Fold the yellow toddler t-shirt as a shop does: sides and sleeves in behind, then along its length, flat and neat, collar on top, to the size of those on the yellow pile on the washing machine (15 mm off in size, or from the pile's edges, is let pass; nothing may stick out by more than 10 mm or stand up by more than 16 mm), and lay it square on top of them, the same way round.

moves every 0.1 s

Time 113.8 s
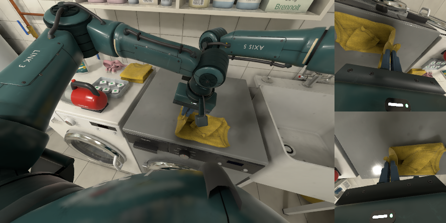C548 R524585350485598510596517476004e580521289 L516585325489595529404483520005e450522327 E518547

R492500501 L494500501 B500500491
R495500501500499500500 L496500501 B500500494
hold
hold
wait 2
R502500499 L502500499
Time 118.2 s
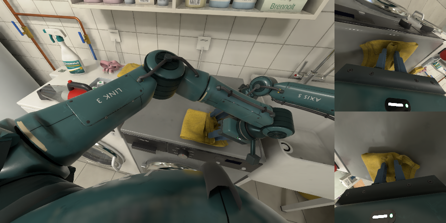C548 R553608341456588517587547483021e613541270 L544609316459585533412454509022e497539311 E518547

hold
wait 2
R499500500500500500503
R498499500500501500509
R497497500
R496497501500500500508
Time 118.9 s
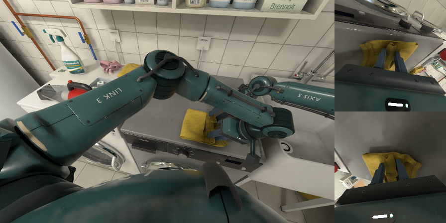C548 R552607341456588517587547482037e613540270 L544609316459585533412454509024e497539311 E518547

R495497501500500500500
R495498500500500500508
R495499500
R496499501500500500509
R497500501
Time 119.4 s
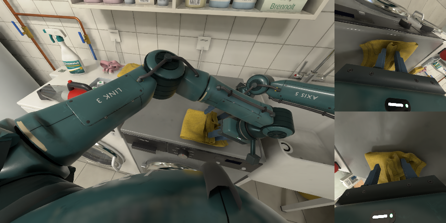C548 R549607341456588517587547482058e612540271 L544609316459585533412454509024e497539311 E518547

R497501501500500500509
R497503500
R498504501500500500504
R499504501
R500504501
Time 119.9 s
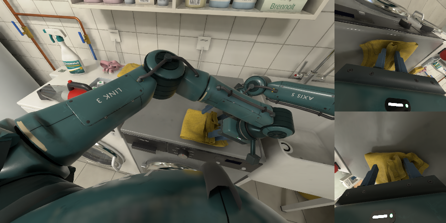C548 R548608342456588517587547482070e611541272 L544609316459585533412454509024e497539311 E518547

R501503501
R503502502
R506501503
R508501504
R510501505
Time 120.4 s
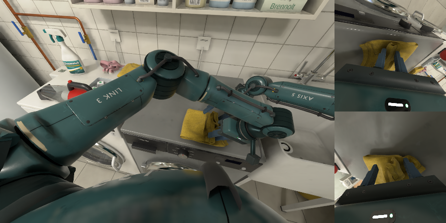C548 R551609343456588517587547482070e611542272 L544609316459585533412454509024e497539311 E518547

R510501505
R509501504
R507501503
R505500502
R503499501
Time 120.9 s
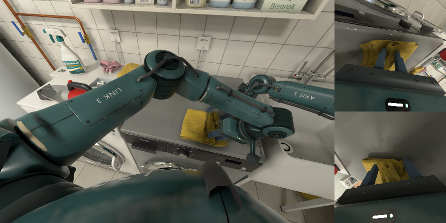C548 R555609345456588517587547482070e612542271 L544609316459585533412454509024e497539311 E518547

R502495500
R501492500
R501489500
R501489500
R500490500
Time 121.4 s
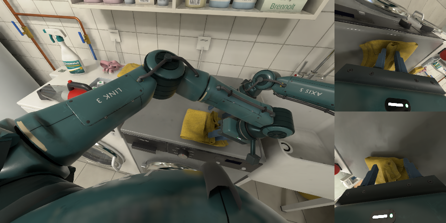C548 R555605345456588517587547482070e612540271 L544609316459585533412454509024e497539311 E518547

R500494500
R500497500
hold
hold
hold
R498500500500501498497 L500499500499500498500
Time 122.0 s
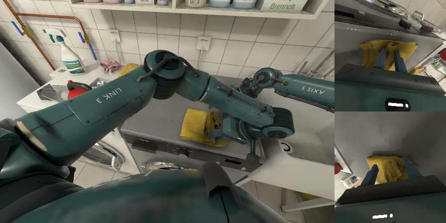C548 R555603345456588517587547482070e612540271 L544609316459585533411454509024e497539311 E518547

R497500500499501497500 L499497501499501496505
R495500500499500495494 L498496502499502495500
R494500500498500493491e491488508 L497496502498502493507
R493500499498501491500e487485512 L497495502498502491500
R492500499498501490495 L496494503498503490504
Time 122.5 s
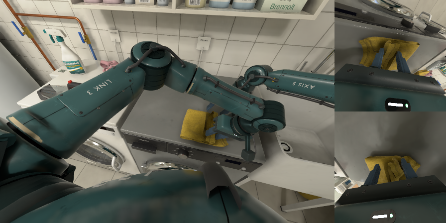C548 R552604345467593515591535480054e609535274 L543607316472590532407466513038e490536316 E518547

R491501499497501489500 L496495503497503490500
R491500499497501489496 L496496503497503489503
R492500500497501489500 L496497502497503489500
R493501499497500489497 L497497502497503490503
R495501499498500489500 L498498502497502490500
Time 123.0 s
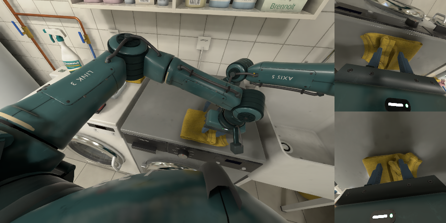C548 R548604344485598511596517477046e599529281 L541605318490595529403484519045e477534323 E518547

R496501499498501490500 L498499501498502490500e479498508
R497501499498501490500 L498499501498503491500
R497501499497501490500 L499500501497503491500
R498502499497501490500 L500502500497503490500
R499504499497501490500 L500503500497503490500
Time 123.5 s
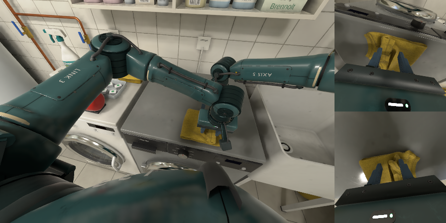C548 R547605344504600506597498475046e589526286 L541605318509597524403502524045e466535326 E518547

R500505499498500489500 L499505499497503490500
R500506499498500489500 L500507499498502489500
R500507499498501489500 L500509499498502490500
R500508499497501490500 L500509499497503491500
R500507499498500492497 L500508499498503492500
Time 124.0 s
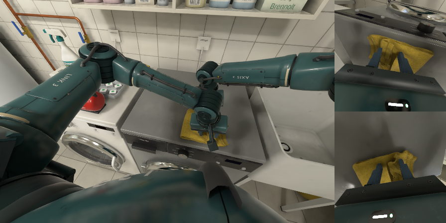C548 R547609343525597501594476475046e579527290 L541609318529594518407523529045e456541329 E518547

R500505499499500495508 L500506500499501494500
R501503499499500497500 L501503499499501497500
R502502499 L503501499
R504501498 L505500499
R507500497 L507500498
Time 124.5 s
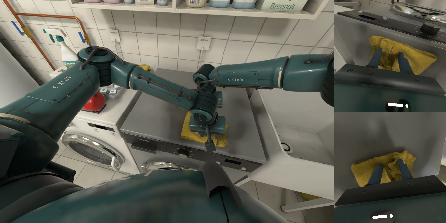C548 R548610342528596500593473475044e577528291 L542610317533593517408527530045e454543329 E518547

R510499497 L509500497e511496499
R512500497 L511500496e511497499
R513500497 L513499497
R513500496 L513499496
R513501496 L513500496
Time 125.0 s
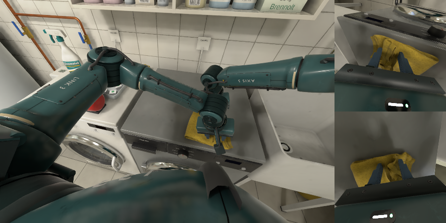C548 R554610341528596500593473475044e582526289 L548610315533593517408527530045e460543328 E518547

R514500496 L513500496
R513500496 L513500496
R512500497 L512500496
R512501497 L512500496
R513501496 L512501496
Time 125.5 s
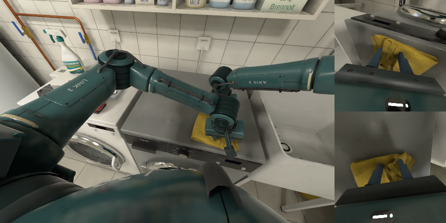C548 R561610339528596500593473475044e587526287 L555610313533593517408527530045e467544326 E518547

R513501496 L513501496
R513501496 L513501496
R513501496 L513501496
R512501496 L512502496e512499496
R511501497 L510501497
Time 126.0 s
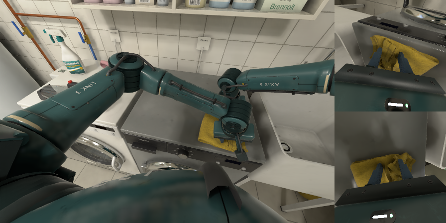C548 R567610337528596500593473475044e592525284 L562611311532593517408526530045e473545324 E518547

R510501498 L509500497
R508500498 L508499498
R506499498 L506498498
R505496499500500501500 L505495499501499501500
R504492499501500503500 L504492499501499503500
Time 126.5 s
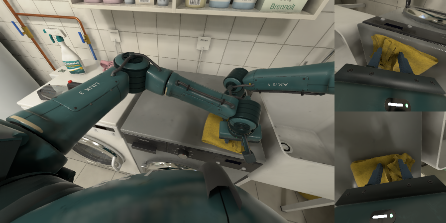C548 R571610336528596500593473475044e596524282 L565610310532593518408526530045e477544323 E518547

R504489499501500504500 L504489499501499504500
R504488499501500504500 L503488500501499504500
R502489500501500504500 L503488500501499504500
R501490500501500504500 L502489500501499504500
R500492500 L501492500
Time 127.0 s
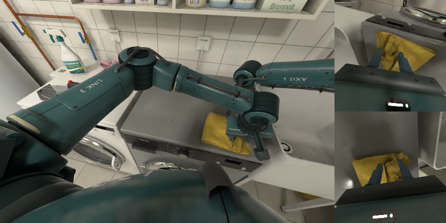C548 R572603335520598502595481475044e600521278 L566603310524595520406518528045e482540321 E518547

R500495500500500502500 L500494501500499502500
R500498500 L499497501500499501500
L500499500
hold
hold
R498500500500500500497 L498500501500501500497
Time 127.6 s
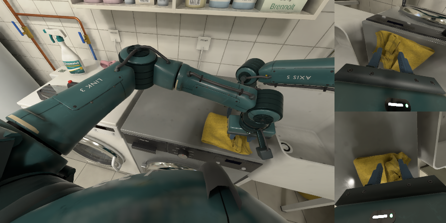C548 R572603335519598502595482475044e601521278 L566602310523595520405517527045e483539320 E518547

R496500500500501500488 L496500501500502500488
R494500500501502501500 L493500502500502501500
R493500500501503501490e496497502 L492501503501503501488
R492501500500504501500 L490501503501503501500
R490501500500504501491 L489501504500503501491
